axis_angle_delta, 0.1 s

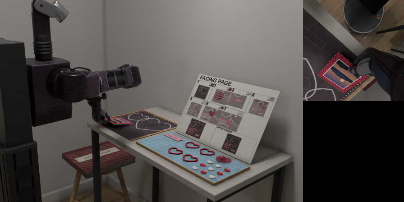R 426 126 28, 84 -8 -54, -54 5 -84, 0, tips 13 37 104, 13 48 105, 5 38 53, -9 36 47, -18 35 43. Base. Camera -481 -1122 564, 67 69 -27, 72 -69 1

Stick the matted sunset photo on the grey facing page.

position: -0.1 0.0 -0.5; rotation: 0.02 1.00 0.00 1.0; thumb: 0.2 1.4 -0.6; index: 0.2 -1.2 -0.5; middle: 0.0 0.0 0.0; ring: 0.0 -0.1 0.1; little: 0.1 -0.1 0.1
base: 0.0 0.0 0.0
